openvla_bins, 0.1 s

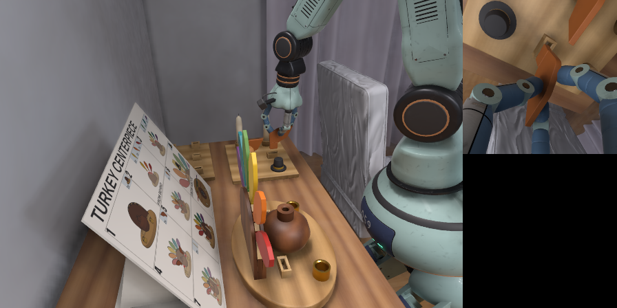R 144 -67 910, -3 81 59, -16 -58 80, 21, tips 0 -5 145, 22 13 148, -21 14 148. Base. Camera 481, -6 -88 -47

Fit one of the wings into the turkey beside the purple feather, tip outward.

126 128 118 128 116 121 11 128 128 128 128 128 128 128 128 128 128 128 128
